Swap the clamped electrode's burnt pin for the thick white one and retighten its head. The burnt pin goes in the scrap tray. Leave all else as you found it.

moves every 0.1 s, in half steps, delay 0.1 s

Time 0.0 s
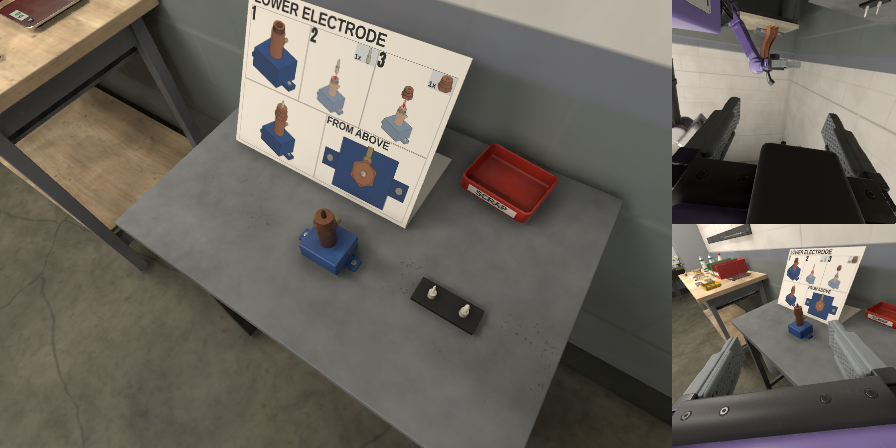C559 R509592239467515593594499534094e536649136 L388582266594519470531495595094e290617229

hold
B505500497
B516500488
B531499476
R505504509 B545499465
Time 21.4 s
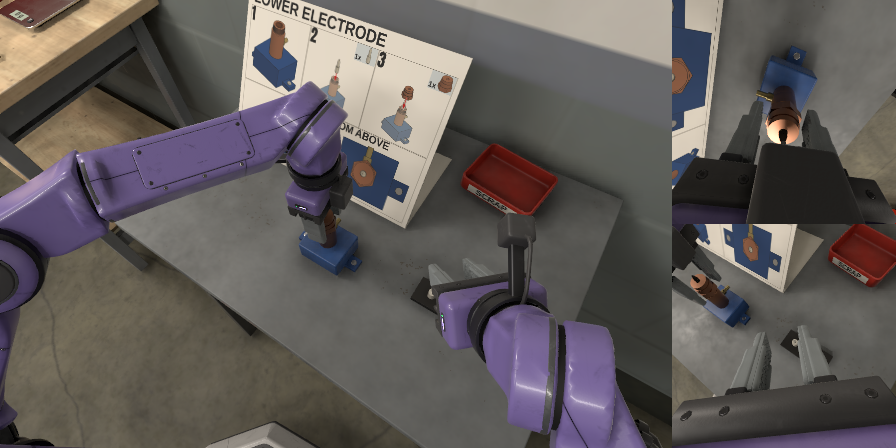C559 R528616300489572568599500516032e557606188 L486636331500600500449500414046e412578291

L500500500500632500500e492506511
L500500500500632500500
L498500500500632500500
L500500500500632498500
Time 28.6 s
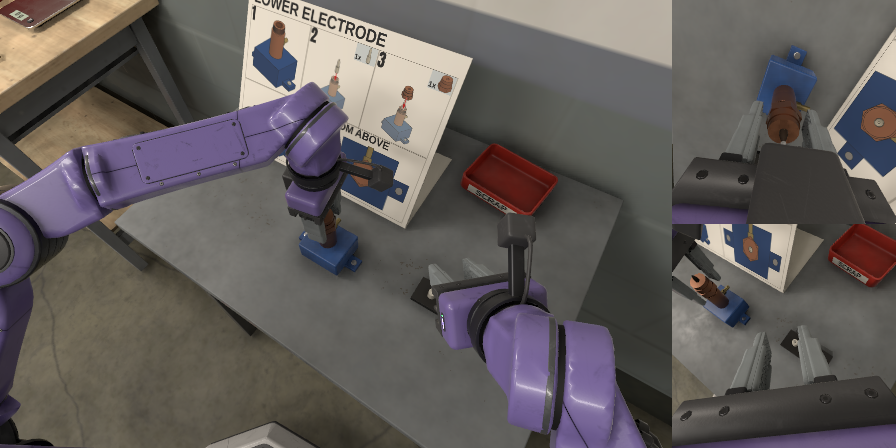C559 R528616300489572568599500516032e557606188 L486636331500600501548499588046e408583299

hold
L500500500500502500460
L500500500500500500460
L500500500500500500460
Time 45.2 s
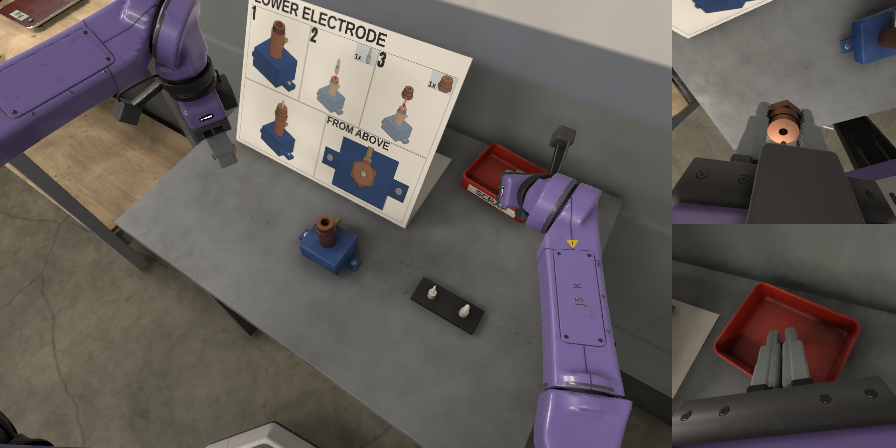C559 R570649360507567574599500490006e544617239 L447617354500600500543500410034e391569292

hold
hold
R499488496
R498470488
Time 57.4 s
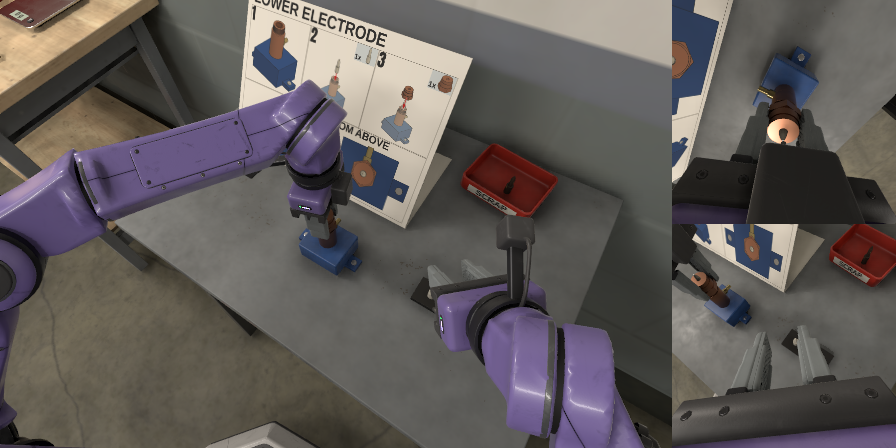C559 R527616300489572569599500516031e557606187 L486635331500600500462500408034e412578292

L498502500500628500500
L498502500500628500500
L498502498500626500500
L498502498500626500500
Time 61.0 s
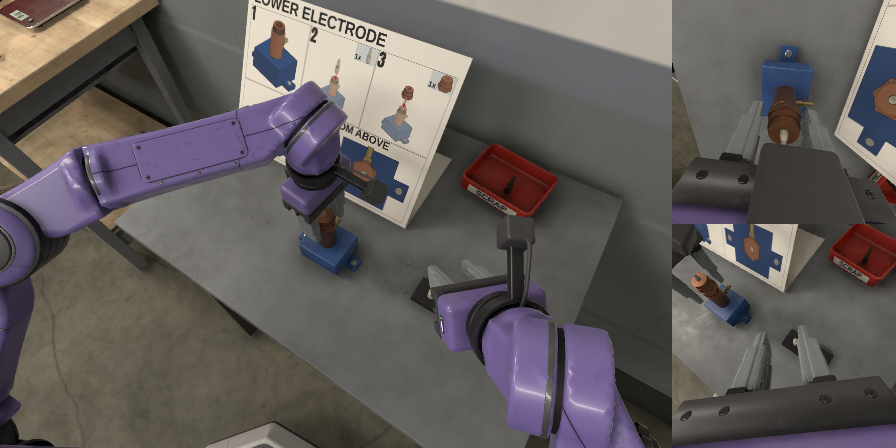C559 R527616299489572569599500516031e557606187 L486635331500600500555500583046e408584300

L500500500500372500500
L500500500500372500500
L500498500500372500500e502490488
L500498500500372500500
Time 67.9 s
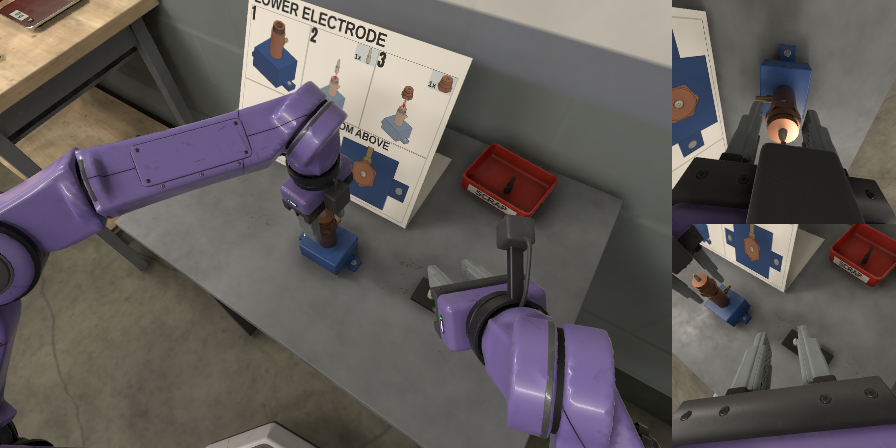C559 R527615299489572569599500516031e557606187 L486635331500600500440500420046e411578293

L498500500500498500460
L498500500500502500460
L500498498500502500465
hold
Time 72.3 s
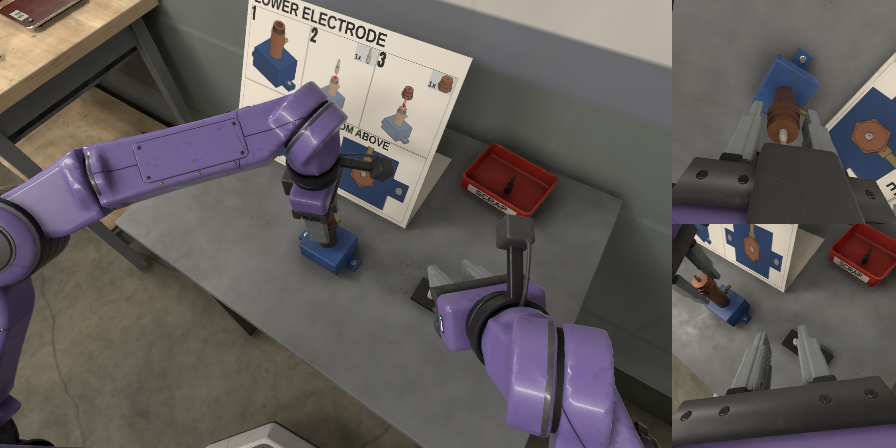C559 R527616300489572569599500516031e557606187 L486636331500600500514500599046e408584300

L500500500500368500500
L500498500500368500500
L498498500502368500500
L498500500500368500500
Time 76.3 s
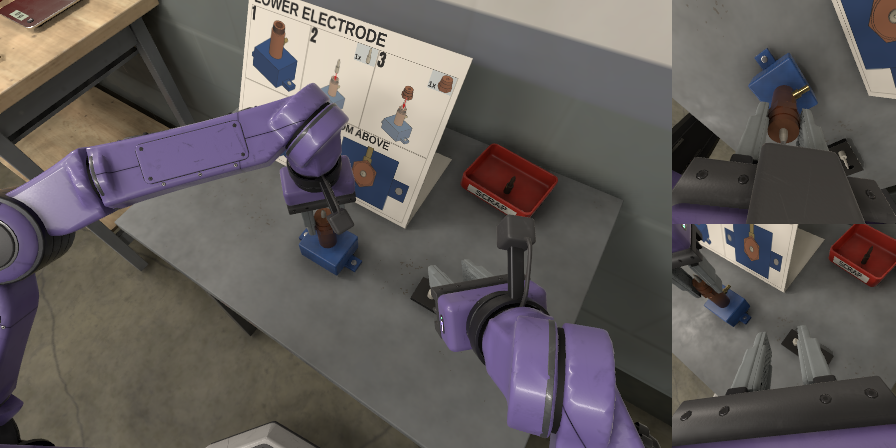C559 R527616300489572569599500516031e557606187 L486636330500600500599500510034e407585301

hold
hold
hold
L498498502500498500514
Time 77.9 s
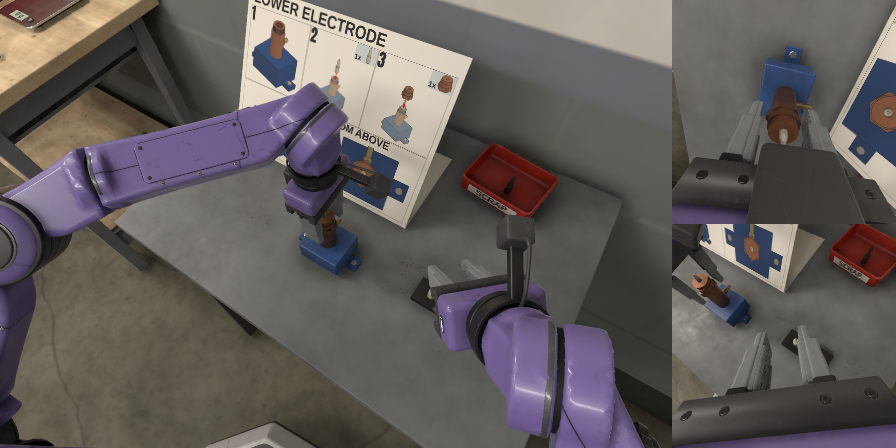C559 R527616300489572569599500516031e557606187 L486636331500600500544500590046e408584300

L500500500500368500500
L500500500502368500500
L500500500502368500500
L500500500500368500500
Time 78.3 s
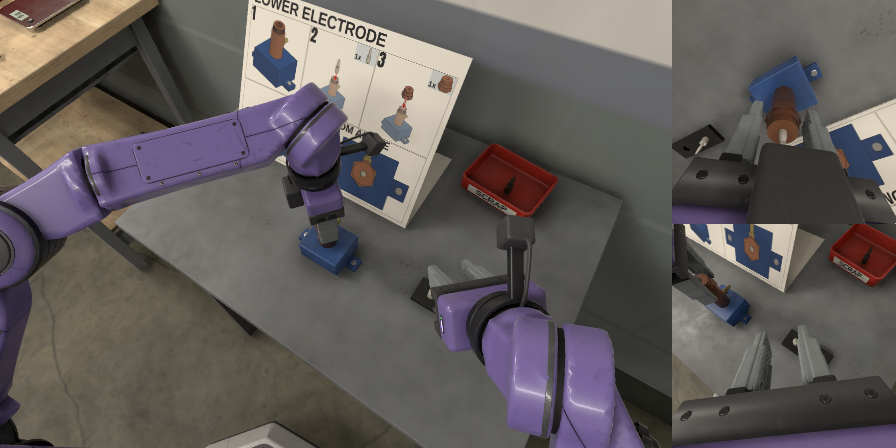C559 R527616300489572569599500516031e557606187 L486636331500600500462500593046e408583299

L500498500500368500500
L500498500500368500500e504490487
L500500500500368500500
L500500500500368500500
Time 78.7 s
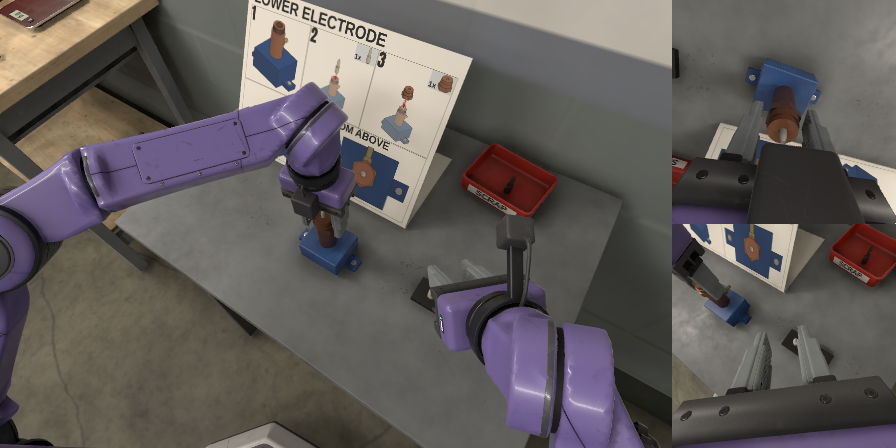C559 R527616300489572569599500516031e557606187 L486636331500600500406500534046e409582297

L498500500500368500500
L498500500500370500500
L498500500500370500500e507490483
L500500500500376500500
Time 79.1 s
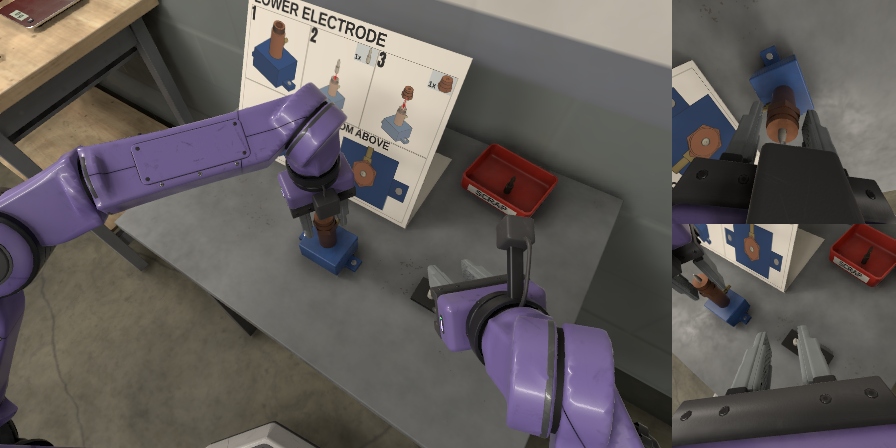C559 R527616300489572569599500516031e557606187 L486636331500600500412500453046e409580296

L500498500500414500500
L500500500500458500500
hold
L500500500500498500460
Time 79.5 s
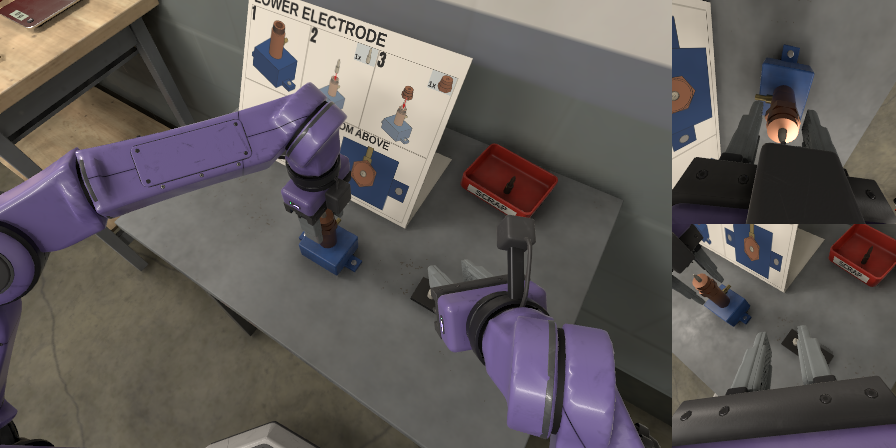C559 R527616299489572569599500516031e557606187 L486636331500600500444500417046e411579293

L500500500500500500460
L500500498500502500465
hold
L500500498500508500500
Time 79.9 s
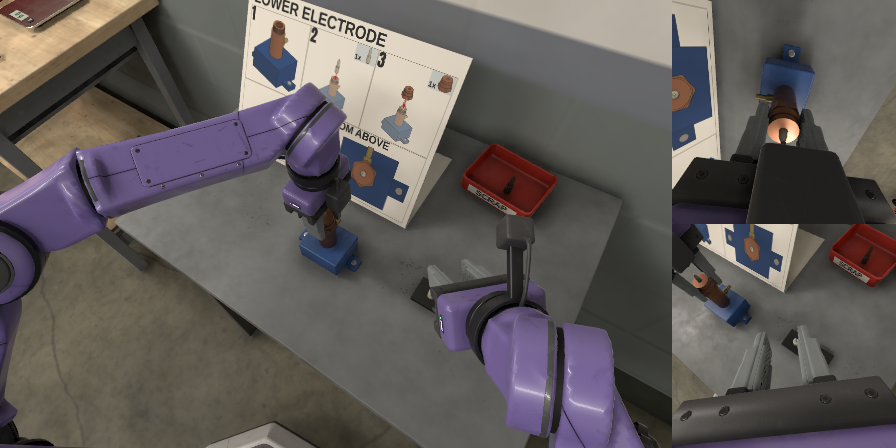C559 R527616300489572569599500516031e557606187 L486636331500600500444500417034e411579293

L500500498500546500500
L500500498500590500500
L500500498500622500500
L500500498500632500500
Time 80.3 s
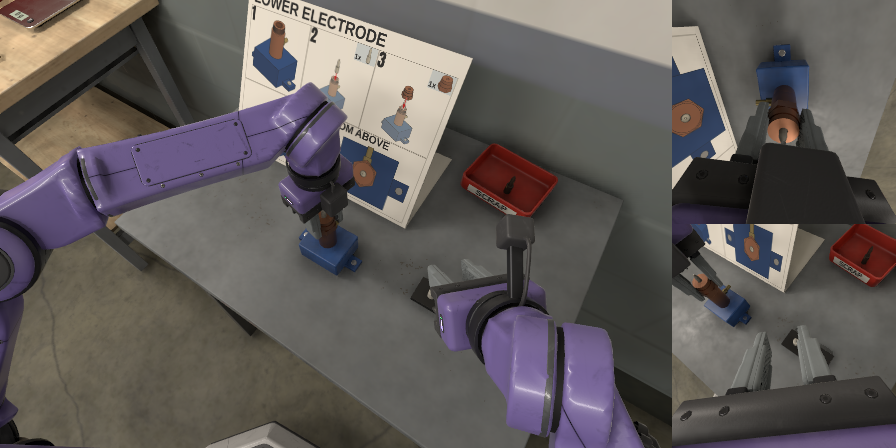C559 R527616300489572569599500516031e557606187 L486636331500600500419500442034e410579294

L498500498500632500500
L498500498500632500500
L498500498500632500500e497504508
L498500498500634500500
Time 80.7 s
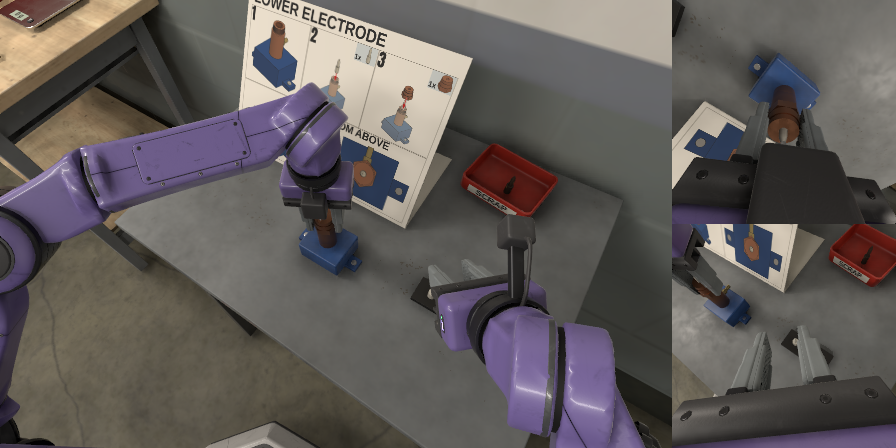C559 R527616300489572569599500516031e557606187 L486636331500600500402500521034e409581297

L498500498500634500500
L498500498500634500500
L496500497500632500500
L496500499500632500500
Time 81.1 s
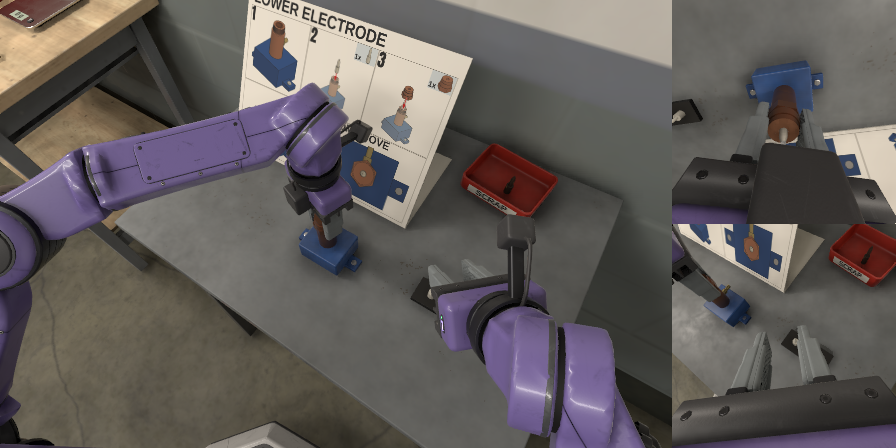C559 R527616300489572569599500516031e557606187 L486636331500600500451500587034e408582298

L496500499500632500500
L496500499500632500500
L496500499500632500500
L496500499500634500500e498502502
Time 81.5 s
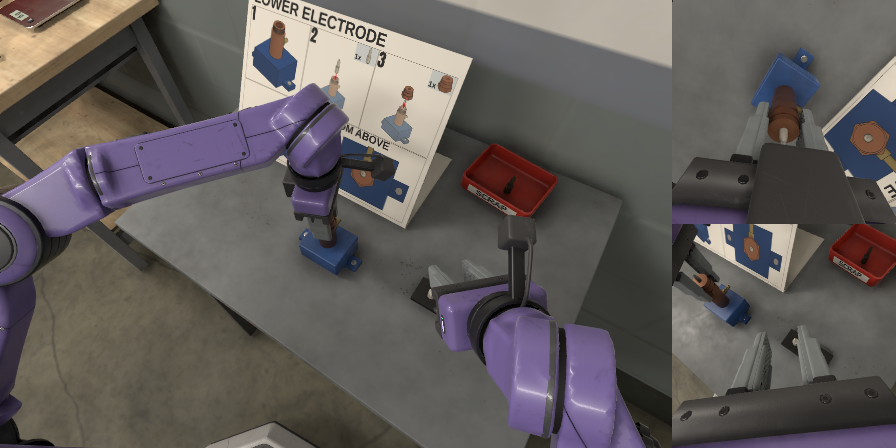C559 R527616300489572569599500516031e557606187 L486636331500600500531500595034e408584300

L496500499500634500500
L498500502502632500500
L498500502500632500500
L498500502500624500500
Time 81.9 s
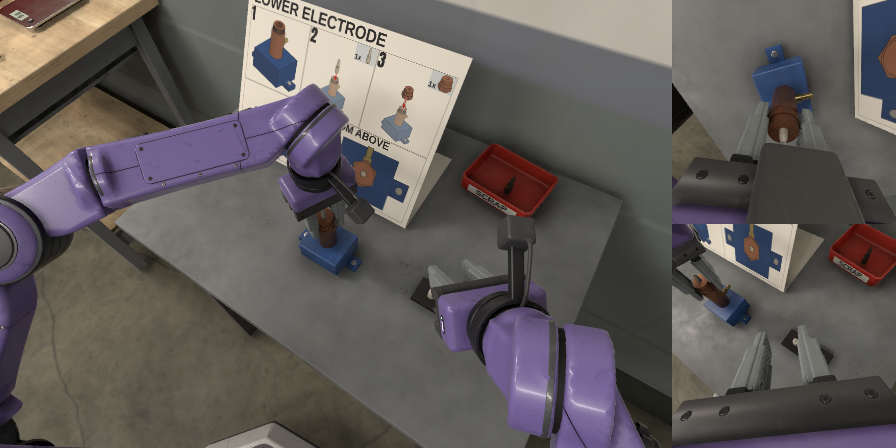C559 R527616299489572569599500516031e557606187 L486636330500600500592500540034e408585301

L498500502500586500500
L498500502500542500500
hold
hold
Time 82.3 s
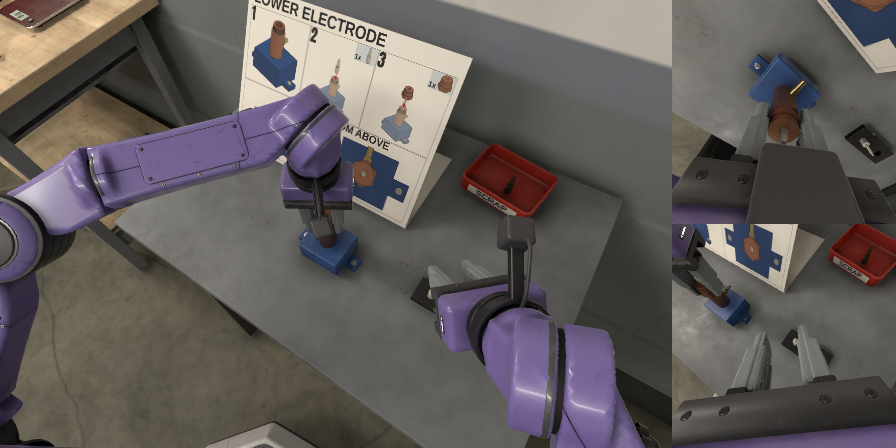C559 R527616299489572569599500516031e557606187 L486636330500600500600500493034e407586302

hold
L498500502500498500514
L498500502500498500512
hold
hold
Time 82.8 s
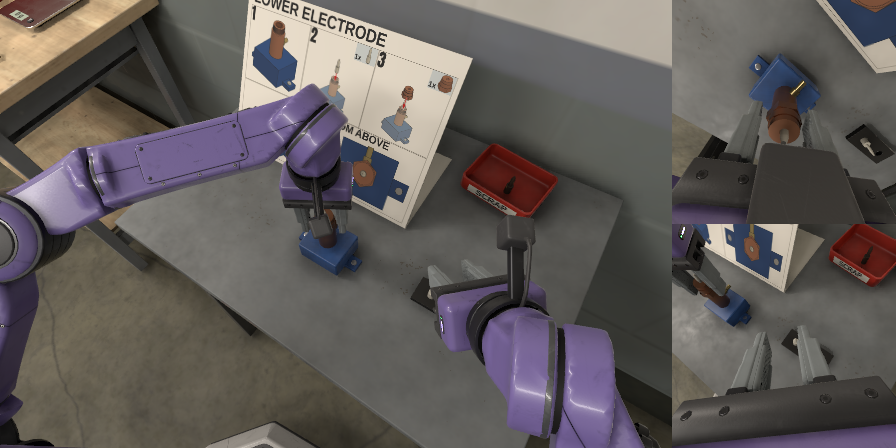C559 R527616300489572569599500516031e557606187 L486636331500600500600500493046e407586302

L502498498500476500500
L500498500500432500500
L500500500500392500500
L500500500500372500500e501490492
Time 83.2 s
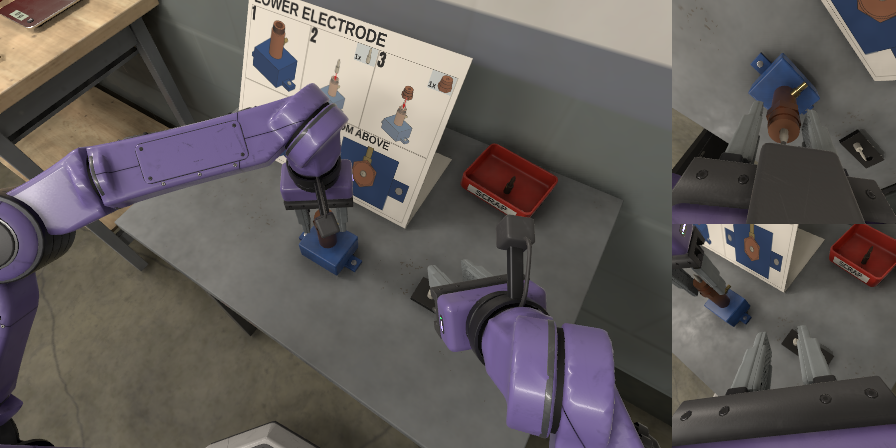C559 R527616300489572569599500516031e557606187 L486636331500600500600500509046e407586302

L500500500500368500500
L500500500500368500500
L500500500500368500500
L500500500502368500500
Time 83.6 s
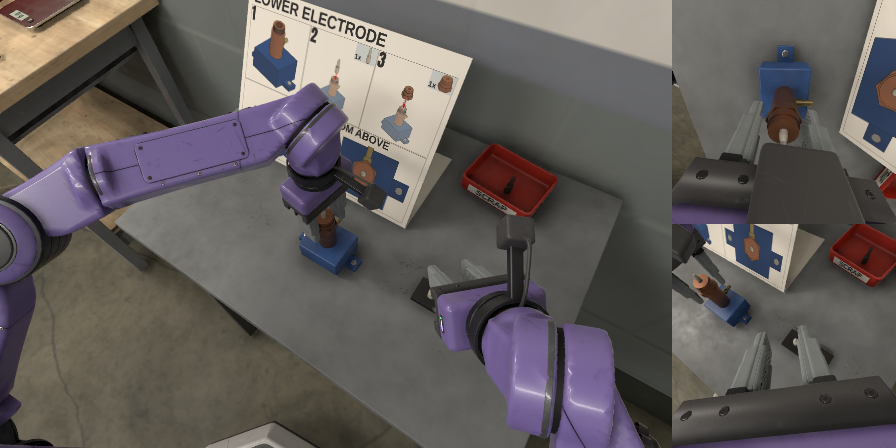C559 R527616299489572569599500516031e557606187 L486636331500600500561500579046e408584300

L500498500502368500500
L498498498500368500500
L498500500500368498500e502490490
L498502500500368500500
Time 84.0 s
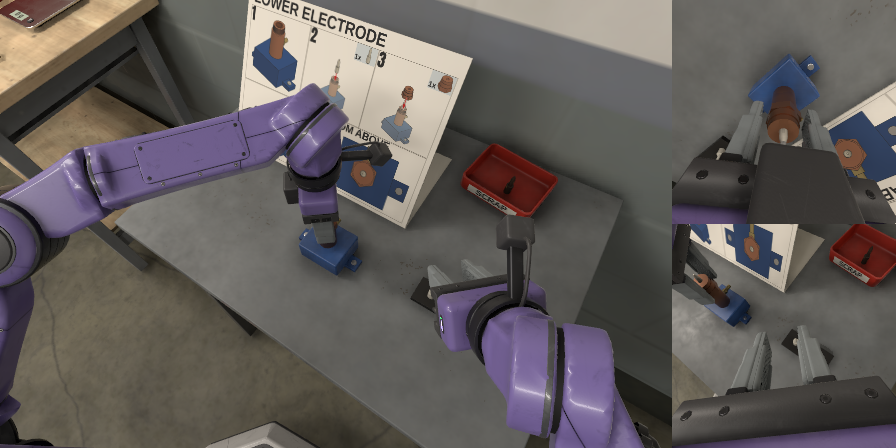C559 R527616300489572569599500516031e557606187 L486636331500600500482500598046e408583300

L500500500500368500500
L500498500500368500500
L500498500500368500500
L500500500500370500500
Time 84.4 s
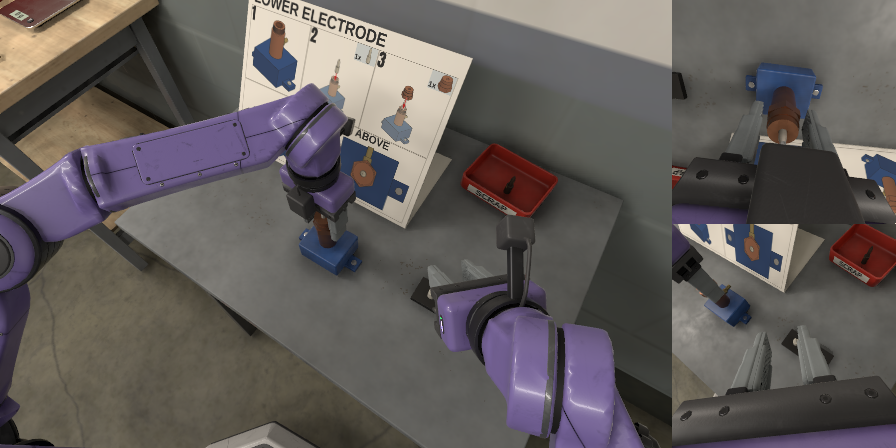C559 R527616299489572569599500516031e557606187 L486636330500600500415500553046e409582298

L500500500500370500500e506490487
L500500500500368500500
L500500500500368500500
L500500500500368500500
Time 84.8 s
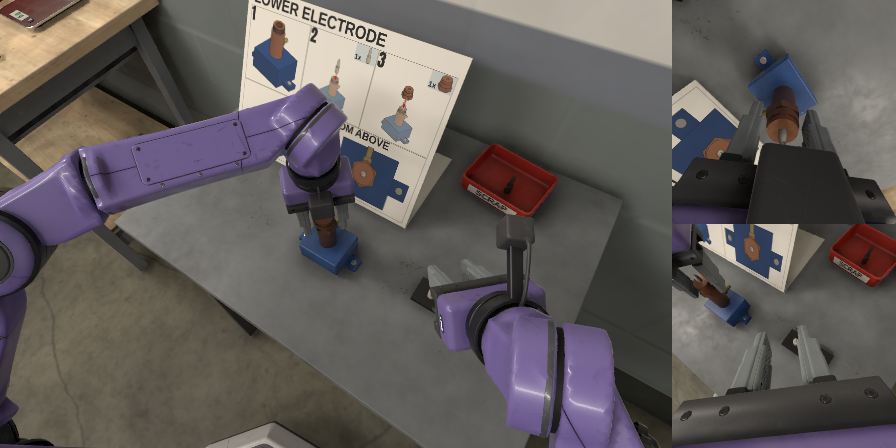C559 R527616300489572569599500516031e557606187 L486636331500600500404500473046e409580296

L500500500500394500500
L500500500500438500500
L498500500500476500500
hold
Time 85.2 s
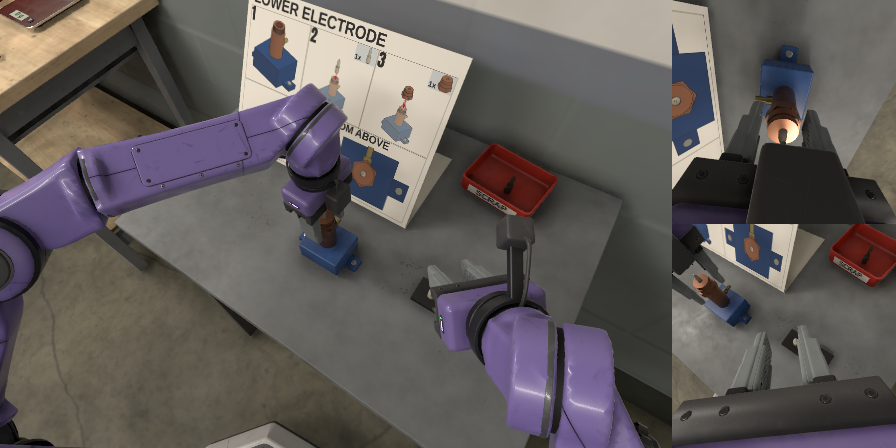C559 R527616300489572569599500516031e557606187 L486636331500600500442500419046e410579294

L498500500500500500460
L500500500500500500460
L500498498500500500465
hold
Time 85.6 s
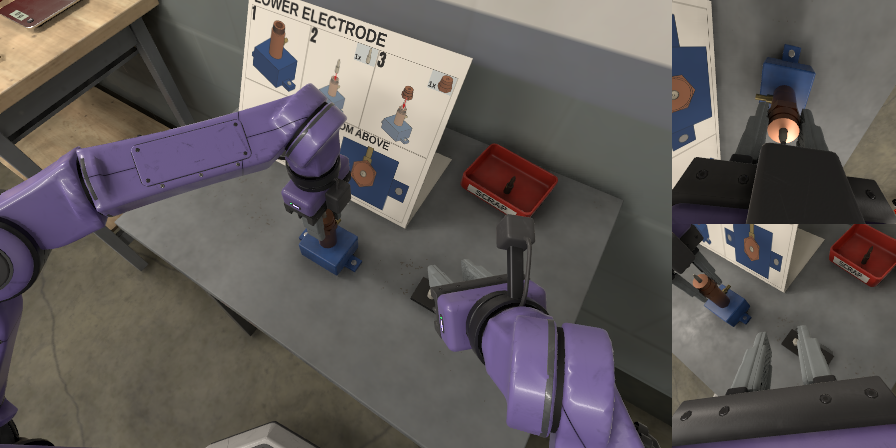C559 R527616300489572569599500516031e557606187 L486636331500600500444500417035e410579294

L500500498500526500500
L500500498500568500500
L500500498500606500500e499506506
L500500498500622500500
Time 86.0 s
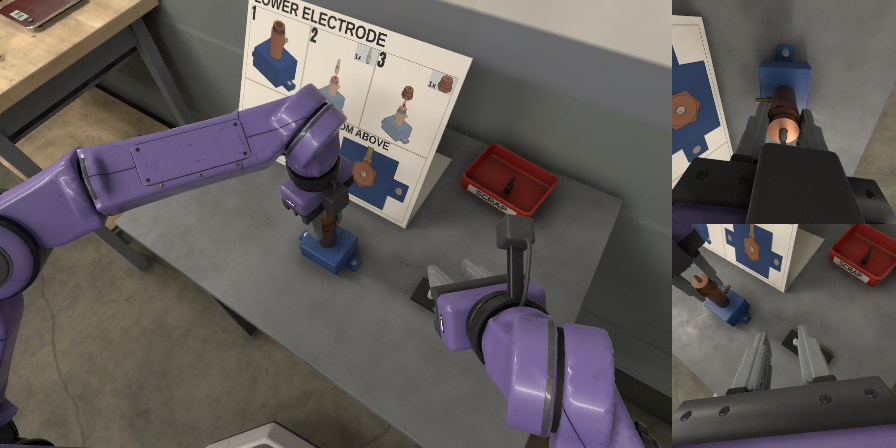C559 R527616300489572569599500516031e557606187 L486636331500600500425500434034e410580295

L500500498500628500500
L498500498500628500500
L498500498500628500500
L498500498500628500500
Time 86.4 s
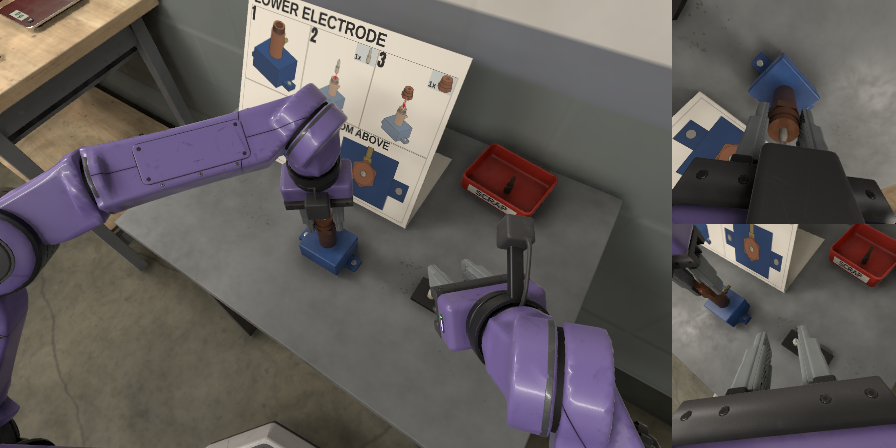C559 R527616300489572569599500516031e557606187 L486636331500600500400500508034e409581296

L498500498500628500500
L498500498500628500500
L496500497500628500500e497502506
L496500497502628500500
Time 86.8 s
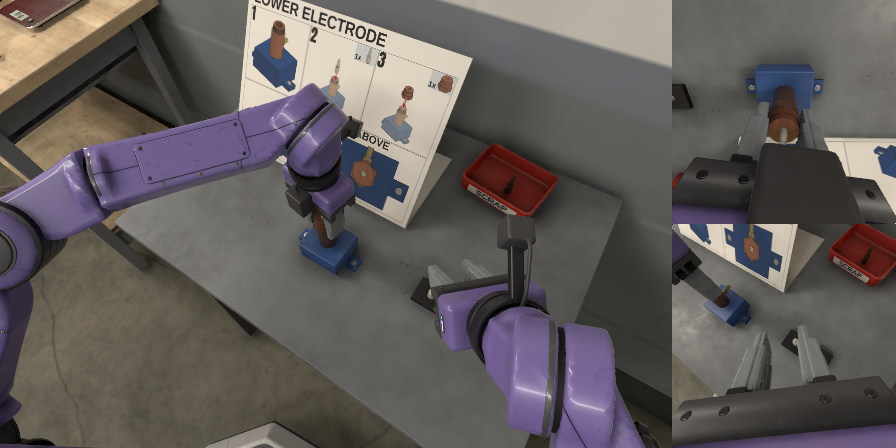C559 R527616300489572569599500516031e557606187 L486636331500600500437500577034e408583299

L496500499502628500500
L496500499502628500500
L496500499502628502500
L496500499502628500500
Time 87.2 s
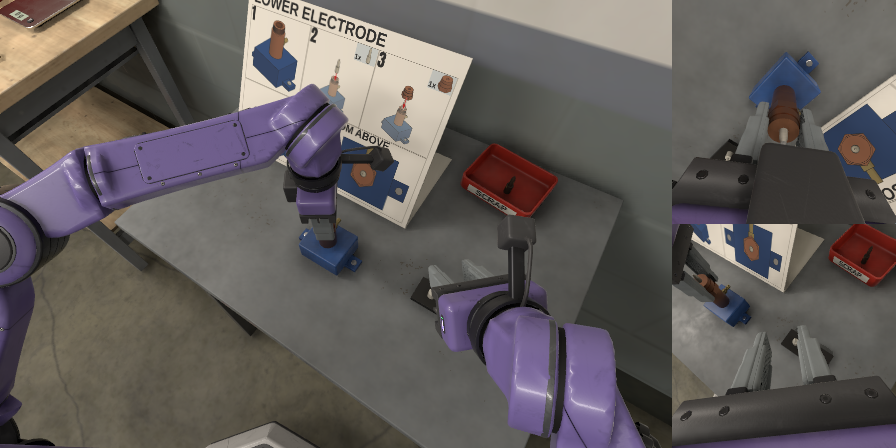C559 R527616300489572569599500516031e557606187 L486636331501600500512500599034e408584300

L496500499502628500500
L496500501500628500500
L496500501500614500500
L498500502500588500500
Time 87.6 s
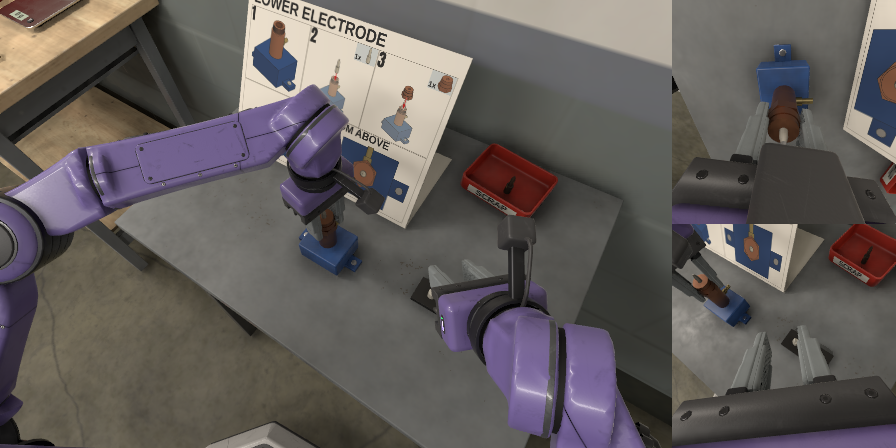C559 R527616300489572569599500516031e557606187 L486636330500600500580500560034e407585301

L498500502500564500500
L498500498500552500500
L498498498502548500500e501494496
L498498498500548500500
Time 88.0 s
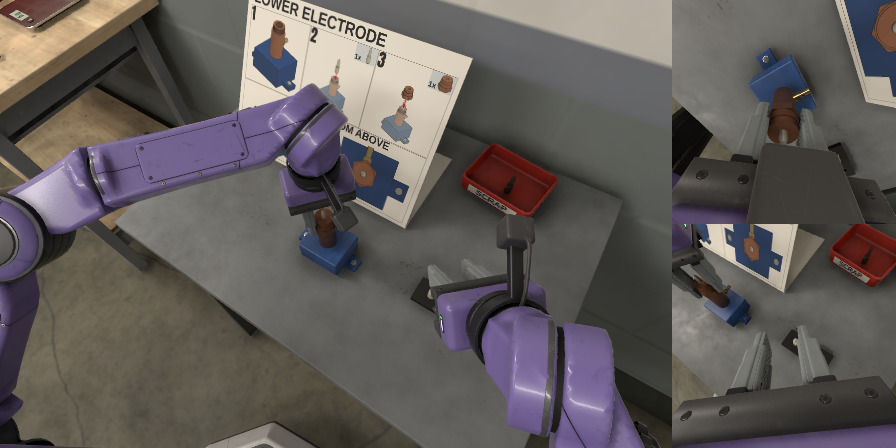C559 R527616300489572569599500516031e557606187 L486637331500600500597500523034e407586302

L498498498500540500500
L498498498500526500500
hold
hold
